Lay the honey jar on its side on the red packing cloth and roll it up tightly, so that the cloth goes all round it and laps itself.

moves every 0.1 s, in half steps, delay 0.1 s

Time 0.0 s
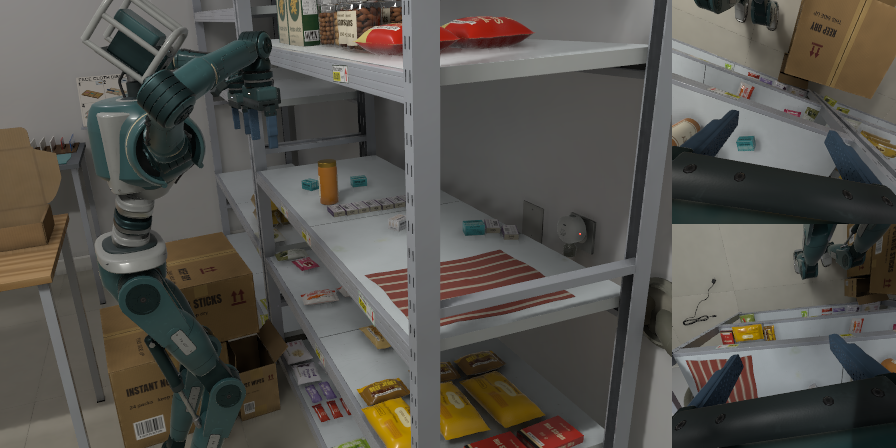C521 R453580590500600500456500590110e419543525 L414604751500600500456500590110e340540758

hold
R500504500 L500504500
R500516500e500516500 L500516500e500516500
R500532500e500532500 L500532500e500532500
R500544500e500544500 L500544500e500542500
R500552500e504548498 L500552500e501546502
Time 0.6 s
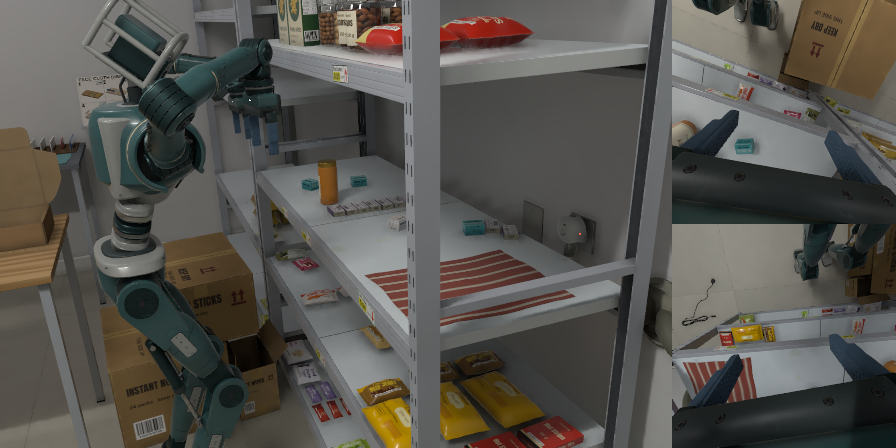C521 R453587590500600500456500590110e419549524 L414610751500600500456500590110e340546758

R500548500e502546499 L500550500e501544502
R500544500e502544499 L500546500e500542500
R500542500e500542500 L500540500e500542500
R500542500e500542500 L500540500e500542500
R500540500e500540500 L500540500e500542500
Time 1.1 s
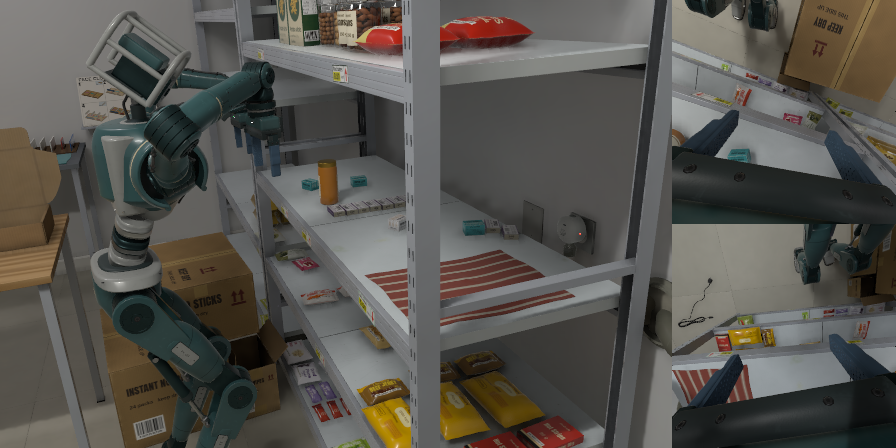C521 R453599590500600500456500590110e419561524 L414622751500600500456500590110e340557758

R500538500e498540501 L500538500e500540500
R500538500e498540501 L500538500e500540500
R500534500e496538502 L500534500e499540498
R500522500e497526504 L500522500e499530498
hold
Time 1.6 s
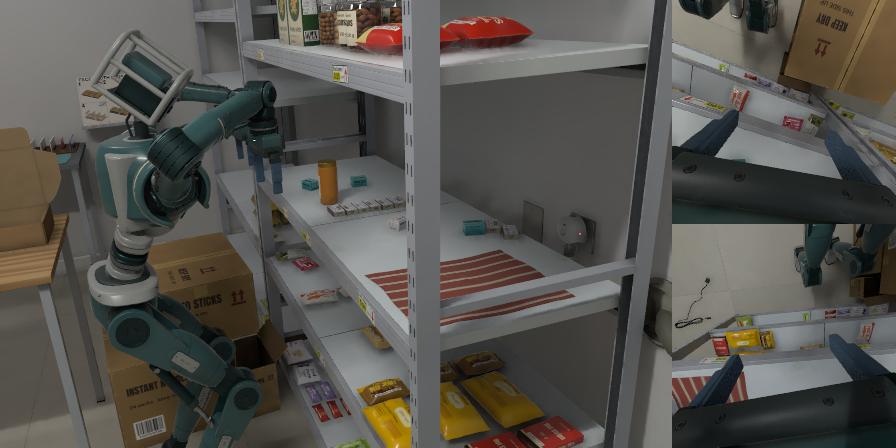C521 R453608590500600500456500590110e419571525 L414632751500600500456500590110e340567758

R500500500
hold
hold
hold
L498500501
L496500505500498500500
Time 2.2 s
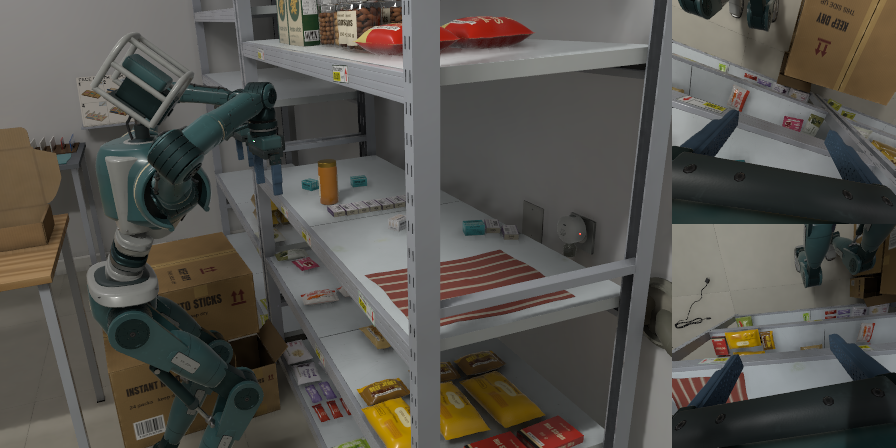C521 R453608590500600500456500590110e419571525 L414631751500600500456500590110e340568758

L494498510499496498500
L489498514501494497500
L484498517500492496500
L481496521500490496500e468512503
L478498523497488495500e465516502
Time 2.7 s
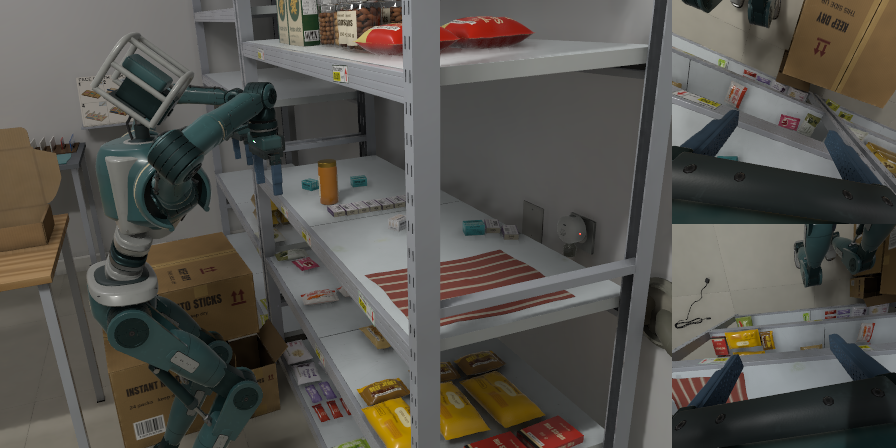C521 R453608590500600500456500590110e419571525 L410631755503600500450502587110e334570759

L475500526496486493500e462522504
L472502525496486493500e458530506
L472504525496484493500e456536507
L471508522494484492500e456544507
L473512518493486490500e456552507
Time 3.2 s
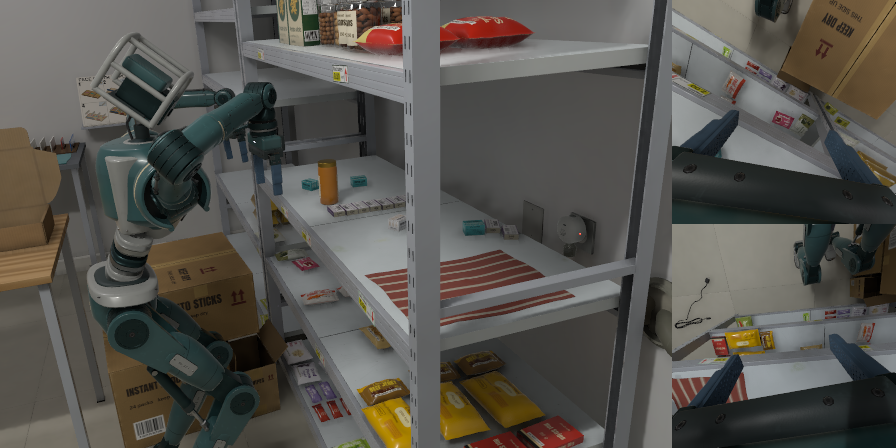C521 R453608590500600500456500590110e419571525 L403632761510599496439509579110e323579760

L478516514493486490500e462554506
L484522508491488491500e468562507
L491524500488490490500e475568508
L498528492487492488500e482580509
L508528485487496488500e494582510
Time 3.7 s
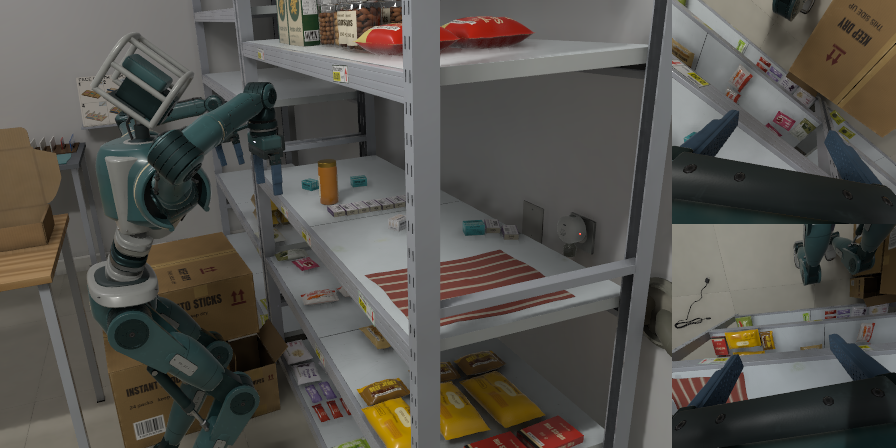C521 R453608590500600500456500590110e419571525 L400637762521597488433523571110e315597762

L520528474486500489500e507582510
L531526464486502489500e524580512
L543522456487506488500e539582511
L553514446491512487500e550578510
L559506436494516488500e565570509
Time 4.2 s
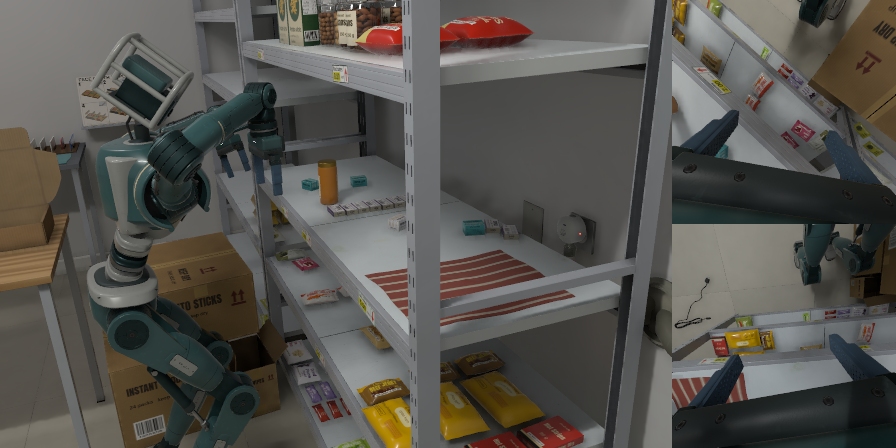C521 R453608590500600500456500590110e419571525 L410643751530592476440538570110e323619765

L566498428495518487500e582556507
L571490419498520487500e595546505
L571484414502520490500e600532503
L568478409506520490500e607516499
L565470406511522490500e610500496
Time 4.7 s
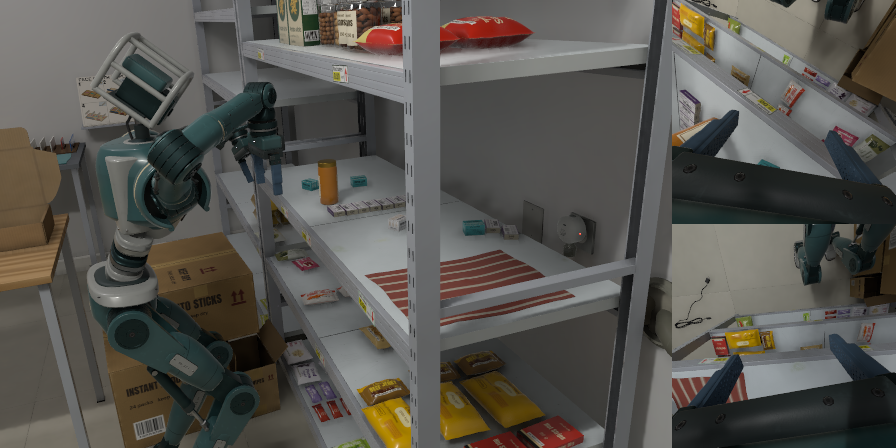C521 R453608590501600500456500590110e419571525 L428640730534589471457542580110e348629766

L559466405515520490500e612486490
L554470407516512492500e605470487
L550482414518502495500e600458480
L546490423521492496500e590446479
L541494432522486495500e583436473
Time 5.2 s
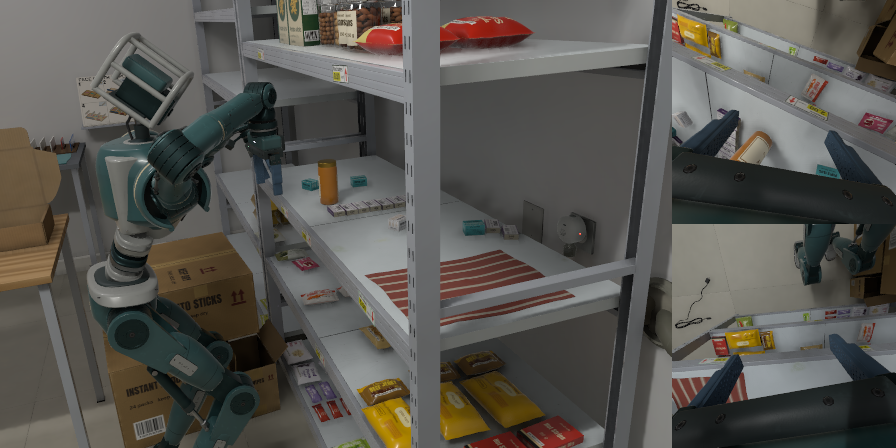C521 R453608590500600500456500590110e419571525 L442634706537591483466530589110e376621762

L537496441523484493500e573434472
L533496450524484490500e566428466
L527496457527484486500e559426461
L525494465528484484500e551422458
L522494473527484482500e542426459
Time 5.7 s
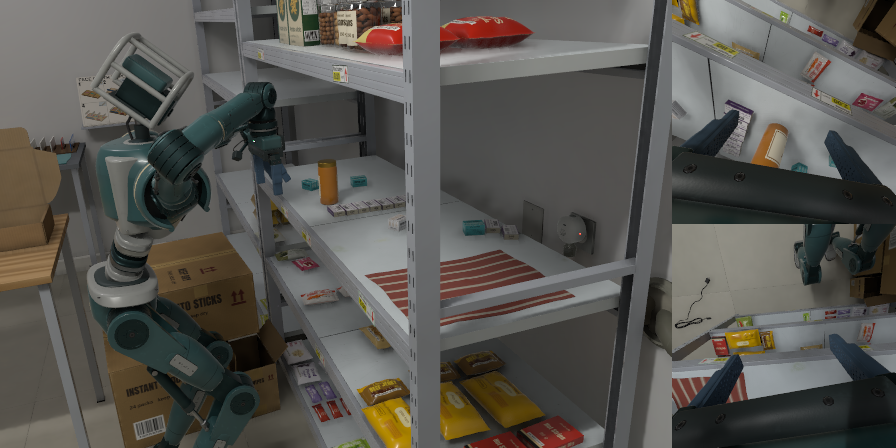C521 R453608590500600500456500590110e419571525 L451633693547588512454512588110e393601753

L522492482526486480500e533428459
L521492489526486480500e527430457
L520490494523488479500e519432459
L518488500520490478500e513440460
L515488503520490478500e510444461
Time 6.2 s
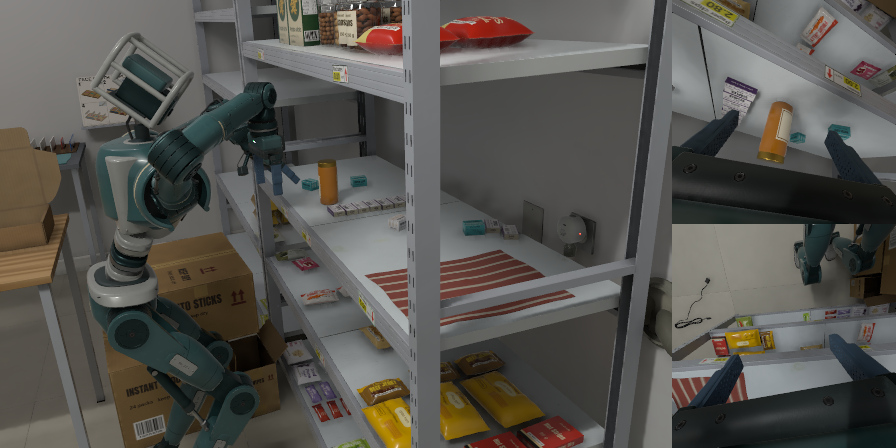C521 R453608590500600500456500590110e419571525 L456630690559572536445503584110e400583742

L514486506520492481500e508452462
L513486507516492483500e503456467
L511486508514494484500e501462470
L508486507512496485500e501468475
L508488507510496488500e499474480
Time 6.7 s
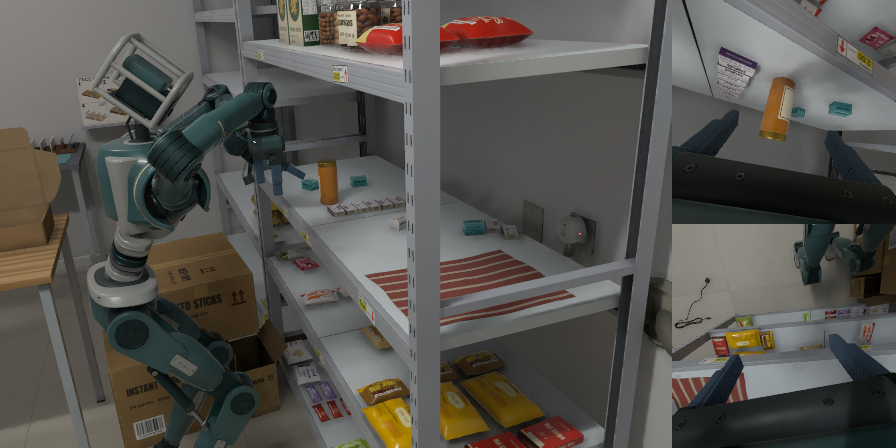C521 R453608590500600500456500590110e419571525 L459627692567555550440500580110e401572733

L505492506507496492500e499480485
L504496503504498495500e499488489
L501496502503500496500
hold
hold
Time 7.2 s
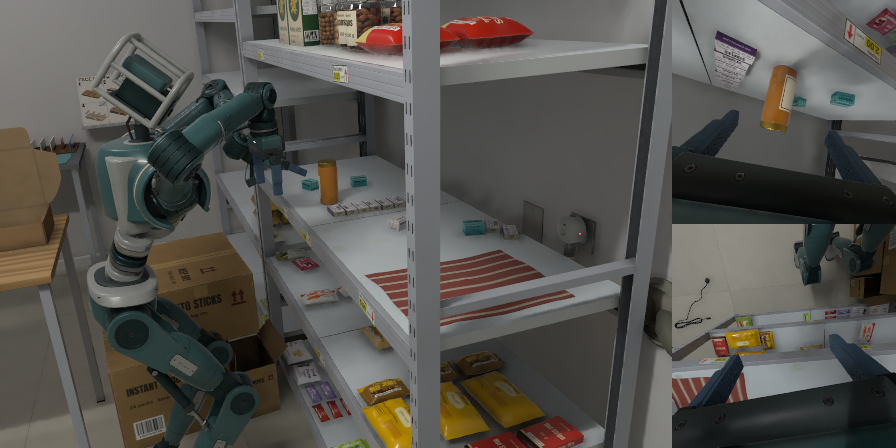C521 R453608590500600500456500590110e419571525 L460625693569550553439500579110e401569731

hold
L533518521500500500486
L568534541
L583542552498500501500e510534515
L582542550498500501480e510530511
L578542552e512534510
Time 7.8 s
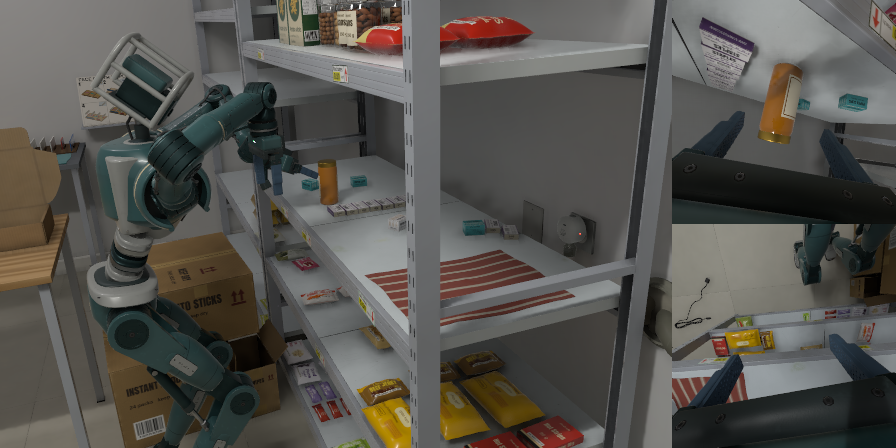C521 R453608590500600500456500590110e419571525 L474632701568550553439500579092e403576734

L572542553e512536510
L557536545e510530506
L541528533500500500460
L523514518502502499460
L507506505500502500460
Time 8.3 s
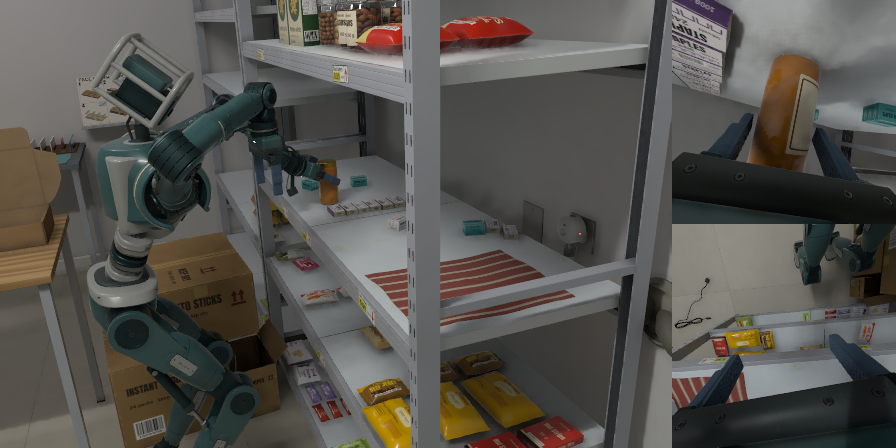C521 R453608590500600500456500590110e419571525 L489642712568551553438500579067e405583735

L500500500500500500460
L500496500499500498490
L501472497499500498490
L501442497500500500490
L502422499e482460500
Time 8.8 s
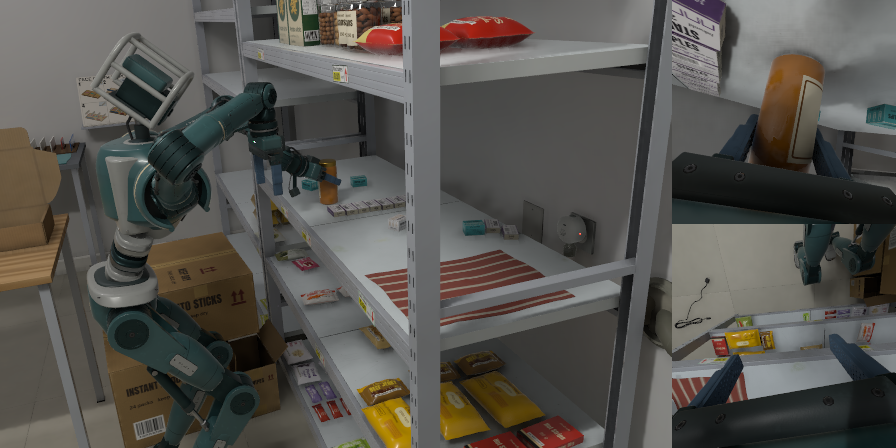C521 R453608590500600500456500590110e419571525 L489639712568550553439500579062e404581736

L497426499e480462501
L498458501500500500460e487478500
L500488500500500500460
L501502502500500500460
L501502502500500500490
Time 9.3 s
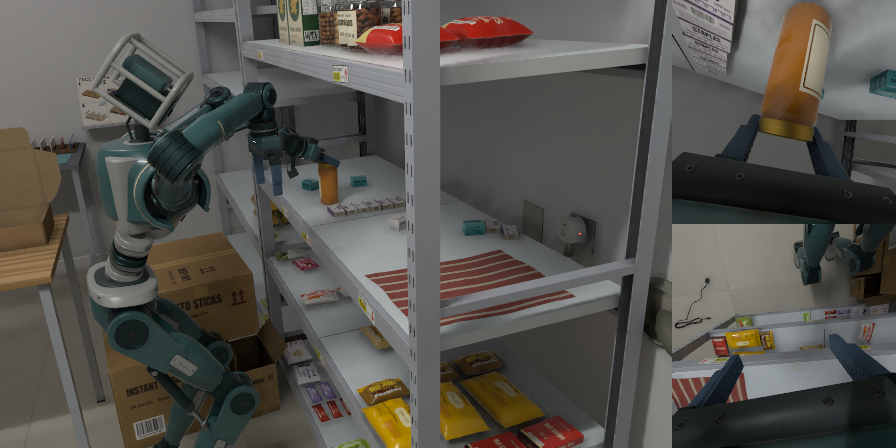C521 R453608590500600500456500590110e419571525 L489627712568550553439500579059e401576735

L500502500500500500525
hold
hold
hold
L500504500
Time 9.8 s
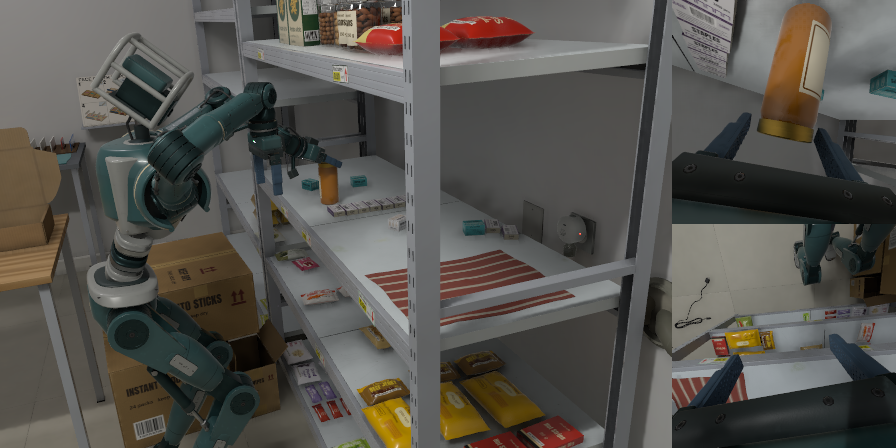C521 R453608590500600500456500590110e419571525 L489627712568550553439500579084e401576735

L501528502
L501556502
L502572499e519532497
L500568500500500500460e518530495
L500540500500500500460
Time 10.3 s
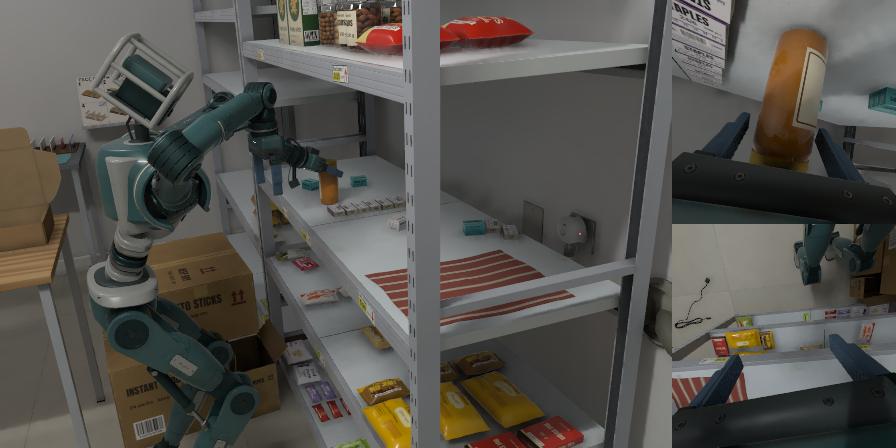C521 R453608590500600500456500590110e419571525 L489638712568550553439500579084e405582735

L500514500500500500460
L499500498500500500460
L499500498500500500460
L499500498500500500490
L500496500500500500490
L500472500500500500490
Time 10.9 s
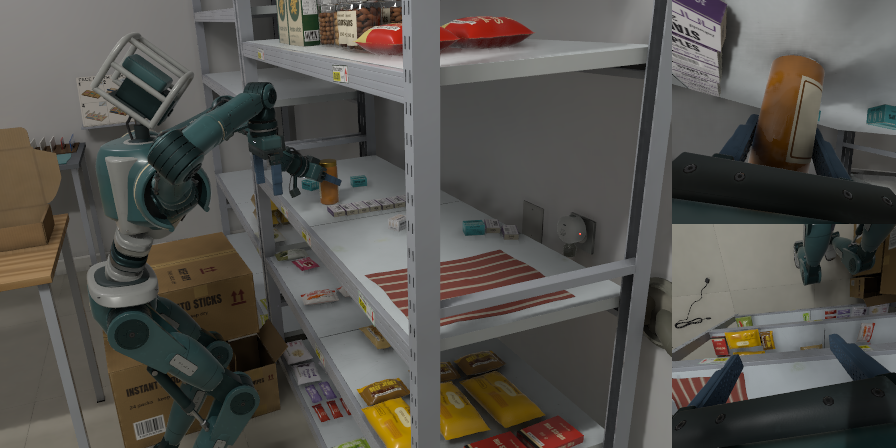C521 R453608590500600500456500590110e419571525 L489642712568550553439500579061e405583735

L500442500
L500422500e480460501
L499426498e481462498
L500452500e488476499
L500480500e496492500
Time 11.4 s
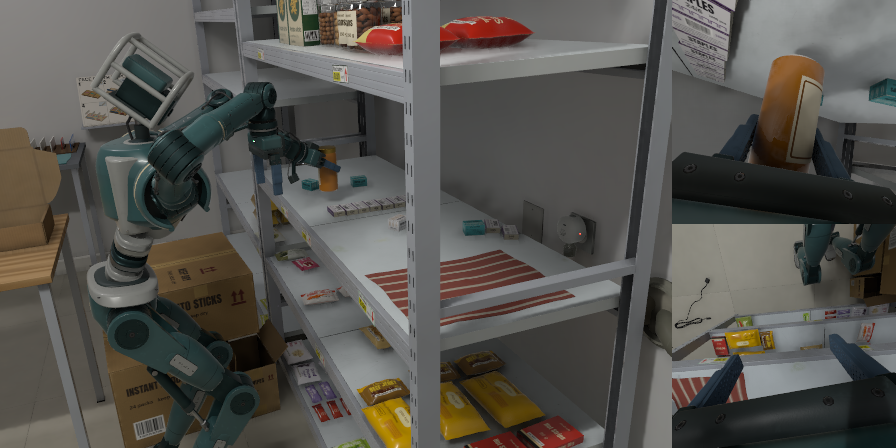C521 R453608590500600500456500590110e419571525 L489628712568550553439500579061e402576735

Le498498501
hold
L497498499497498499500
L487504500481488503500
L478510500465478507500
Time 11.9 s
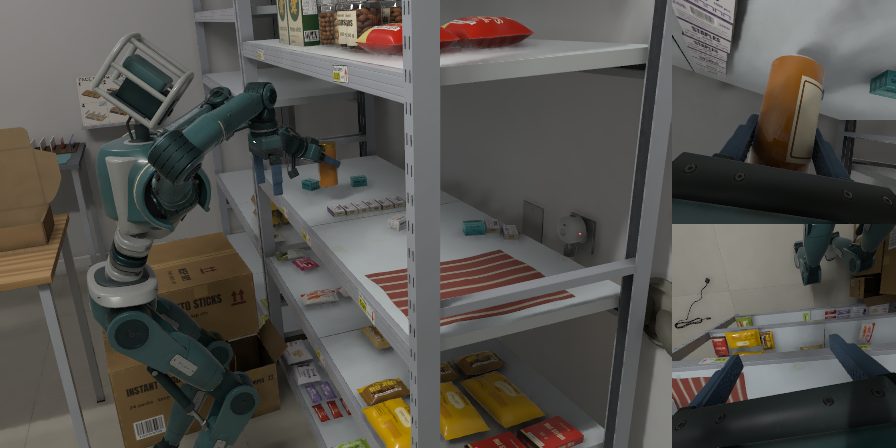C521 R453608590500600500456500590110e419571525 L489627712567552553438501578061e401576736

L472512498457474508500
L472514498456472511500e492508515
L472512498456472511500
L471512497455472509500
L471512497455472509500
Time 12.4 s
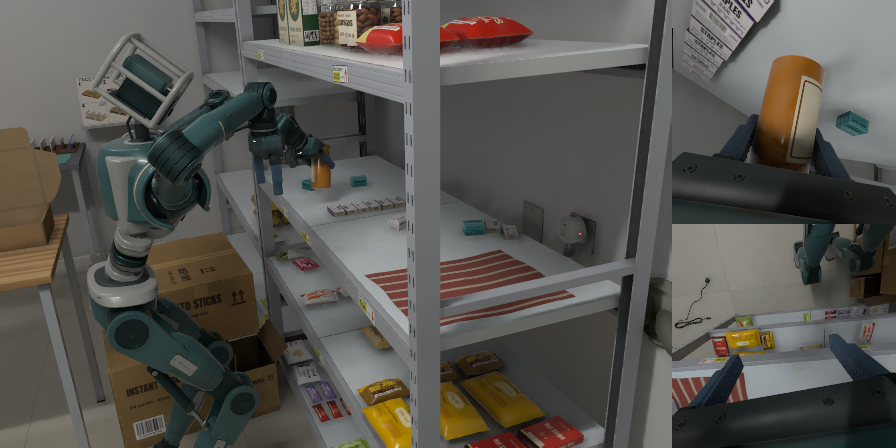C521 R453608590500600500456500590110e419571525 L482631712549576542419521555061e399580741

L471510497455470509500
L472508494458472510500
L472508494458472510500
L474508493455472509500
L475508495455472509500e480520526
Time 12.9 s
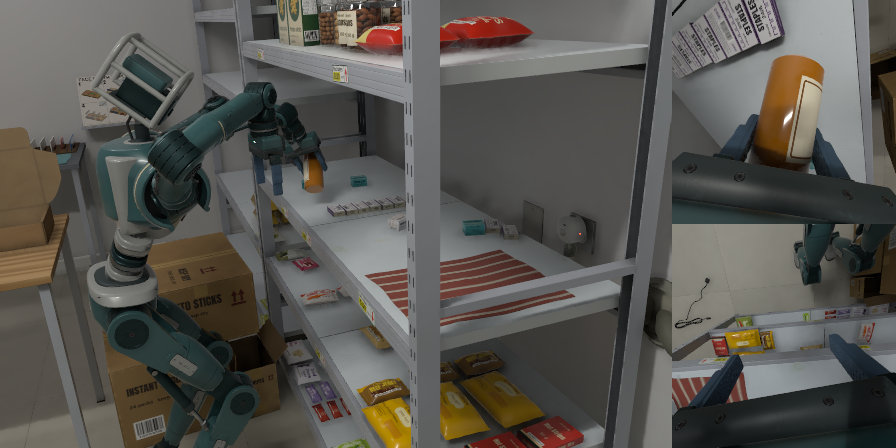C521 R453608590500600500456500590110e419571525 L474634711533593518407529521061e395586748

L475506495455472509500e476522528
L474506493455472509500e476526528
L474506493456472511500e473526527
L477504494456472511500
L477502494455472509500
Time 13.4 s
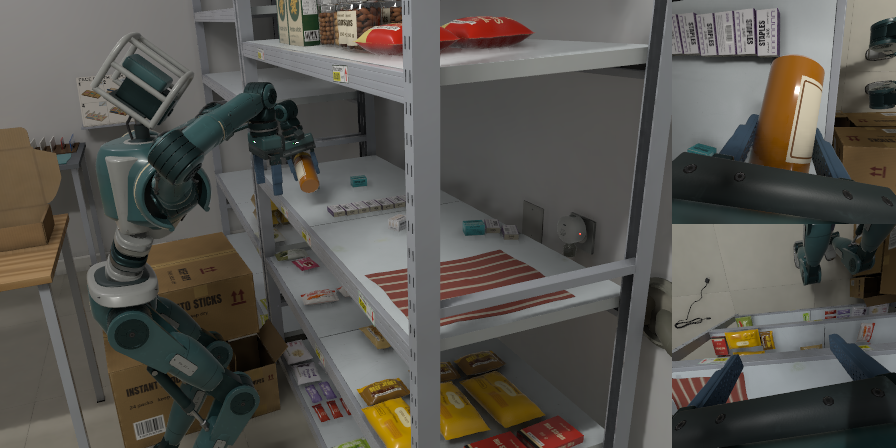C521 R453608590500600500456500590110e419571525 L468637710523596486403521485061e389593755

L477502494455472509500
L477502494456472511500
L479502495460474509500
L487500497476484506500
L496498500490494503500
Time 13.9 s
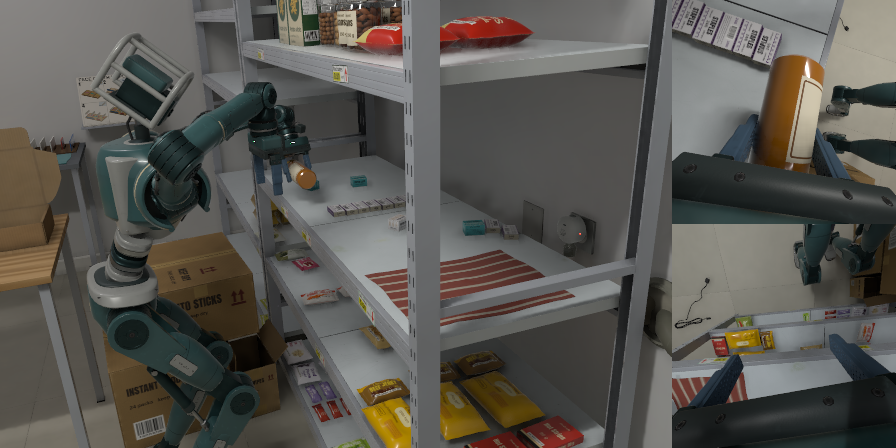C521 R453608590500600500456500590110e419571525 L462638708522587456410501457061e380601761

hold
hold
hold
B500499500
B500497500
B501495499
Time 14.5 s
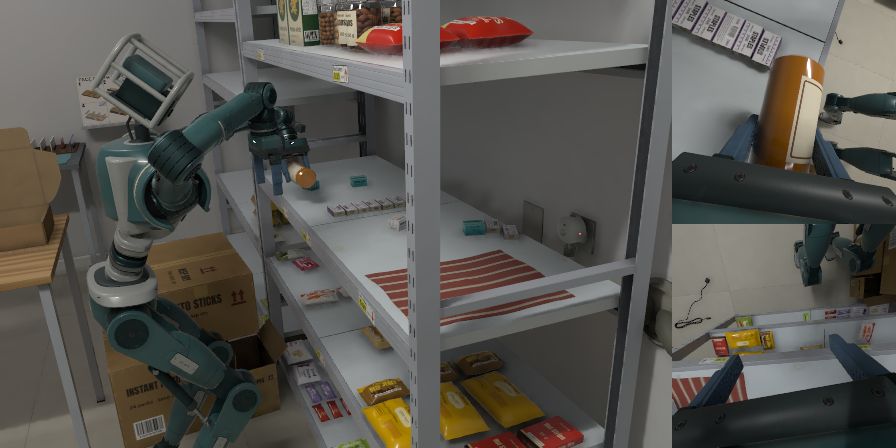C521 R453608590500600500456500590110e419571524 L462638708521587455410499456061e381601761

B501493499
B501490499
L499496498499500498500 B501488499
L499496498 B501486498
B501484498
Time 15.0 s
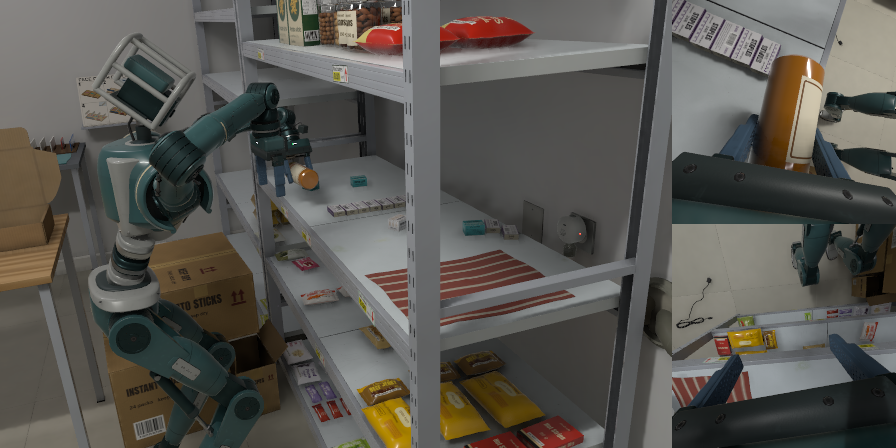C521 R455608585500600500456500590110e421571519 L465638703522586455410500456061e384601756

B501482498
B502480497
B502478497
B502476497
B502475497
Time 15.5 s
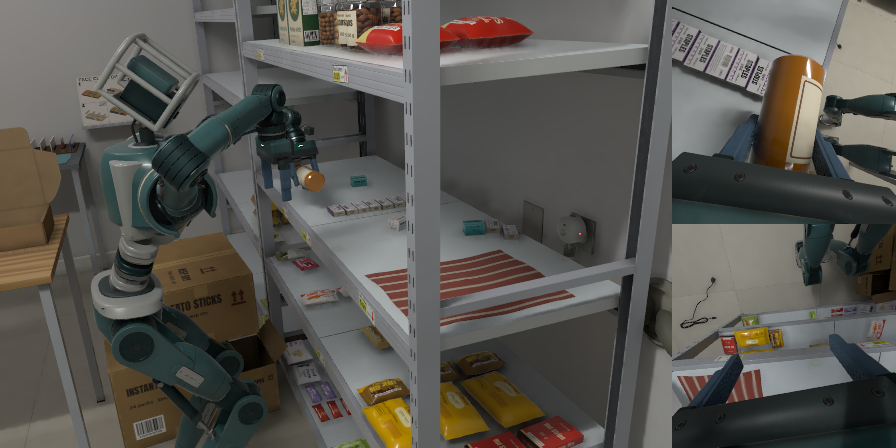C521 R460608575500600500457500590110e426571509 L471638693521586454410500457061e391601746

B502473496
B503471496
B503470496
B503468496
B502467496
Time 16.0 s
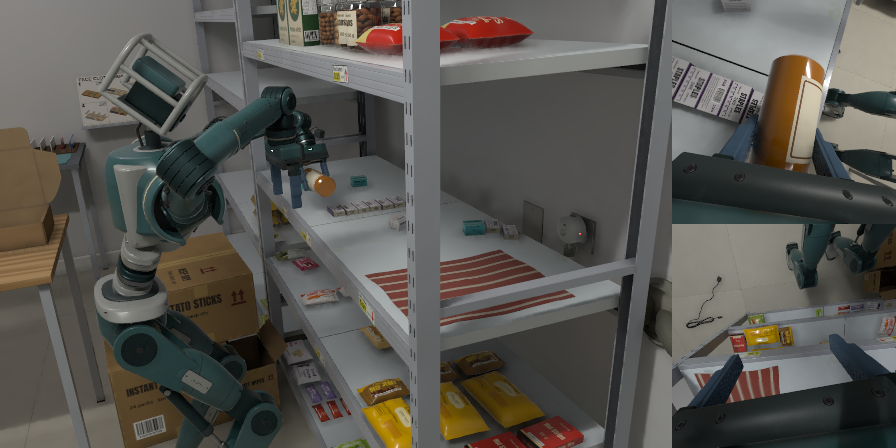C521 R467608561500600500459500591110e432571495 L480638679521586454409500459061e400601733

B503465496
B503465496
B503463495
B503462495
B503461495
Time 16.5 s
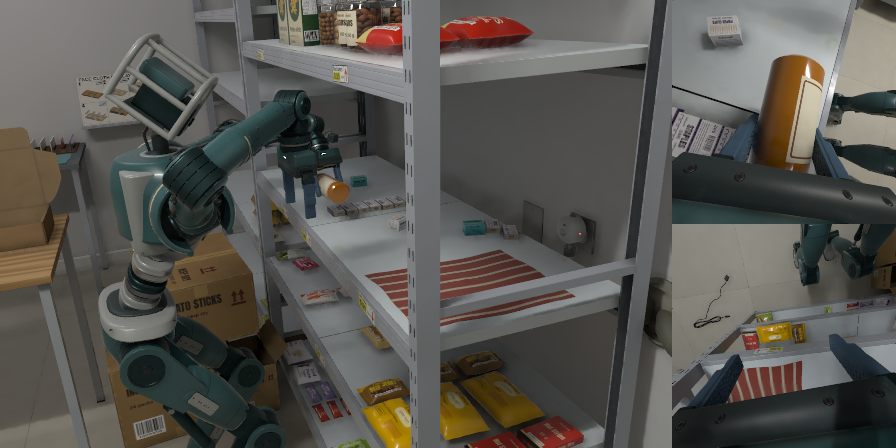C521 R476608543500600500460500592110e439571477 L490638660520586454408500460061e412601715

B503461495
B504460495
B504460495
B503459495
B503459495
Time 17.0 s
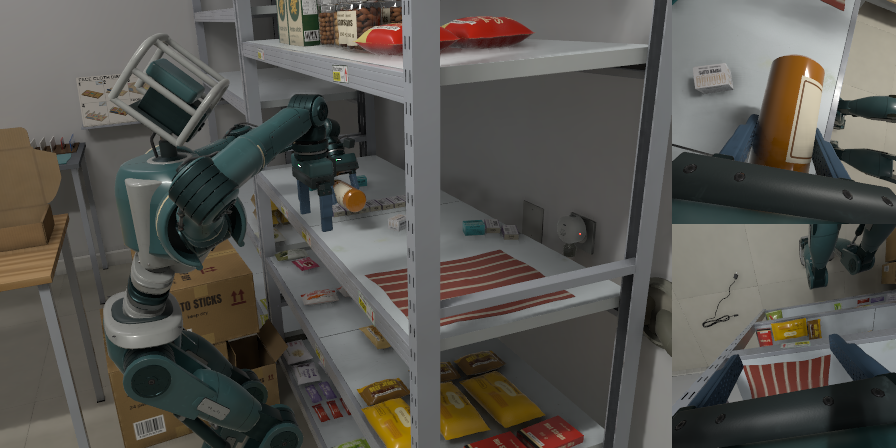C521 R485608522500600500462500592110e447571457 L501638640519586453408500462061e424601696

B504458495
B504458495
B503459495
B503459495
B503459494
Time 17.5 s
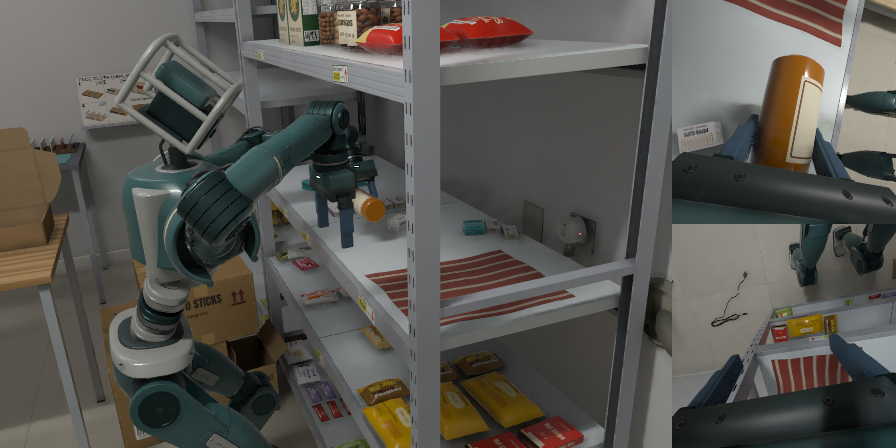C521 R494608501500600500464500593110e455571436 L513638618518586453407500463061e436601675

B504459494
B504460495
B503460496
B503461495
B503462495
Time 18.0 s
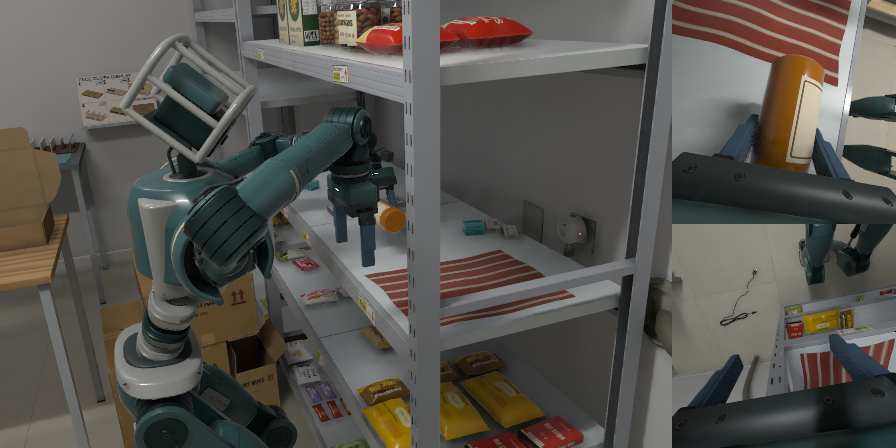C521 R502608480500600500465500594110e463571416 L523638596517586453406500465061e448601655

B503464495
B503464496
B503465496
B503466496
B503468495
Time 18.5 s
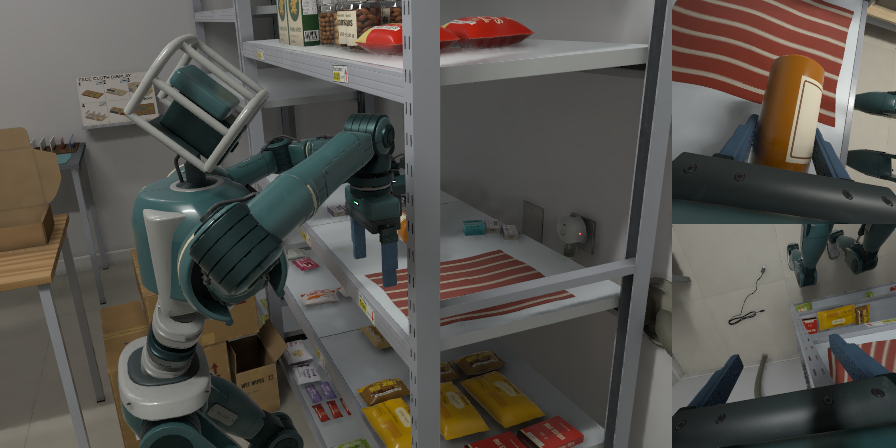C521 R510608460500600500467500594110e469571398 L532638577516586453406500467061e458601638

B503470496
B502471496
B502472497
B502474497
B502476497
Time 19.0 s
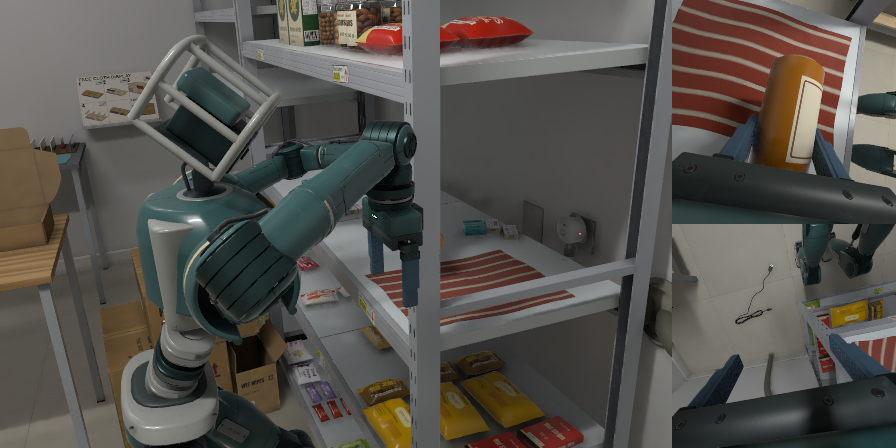C521 R515608445500600500468500595110e473571384 L540638561516586452405500468061e466601623

B502478497
B502480497
B502481498
B501483498
B501486498
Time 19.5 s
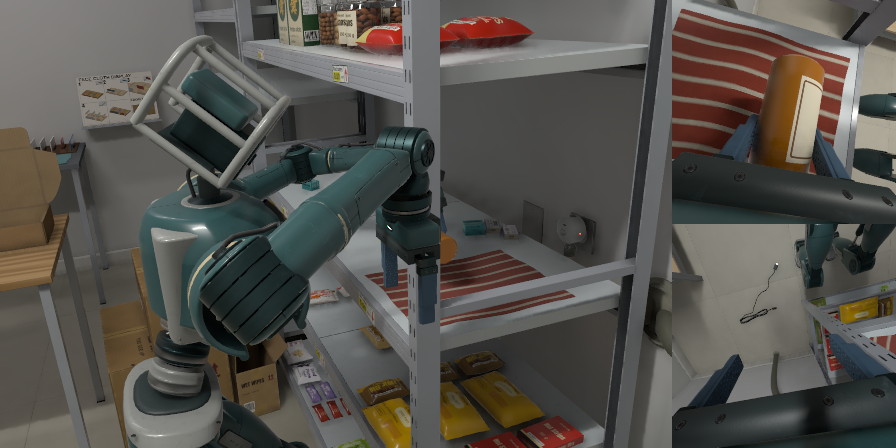C521 R519608434500600500469500595110e476571373 L545638550515586452405500469061e471601613

B501488498
B501490499
B501492499
B501494499
hold
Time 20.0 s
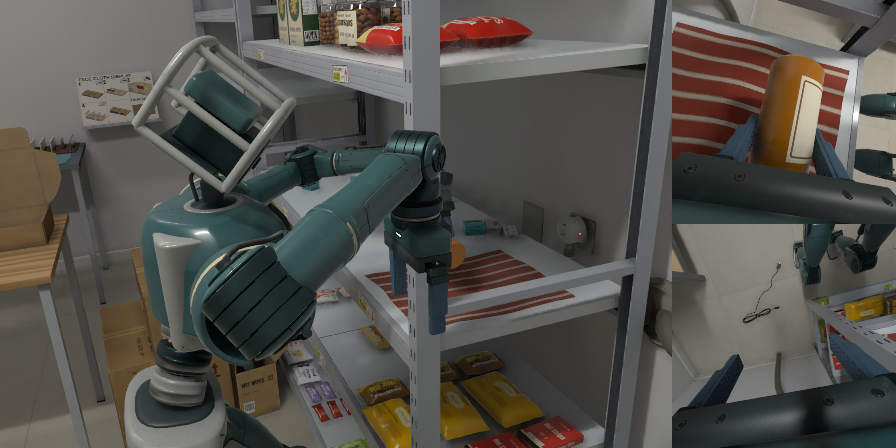C521 R521608428500600500470500595110e478571369 L547638544515586452405500470061e474601608

B500499500
hold
hold
hold
L504536495500502500500
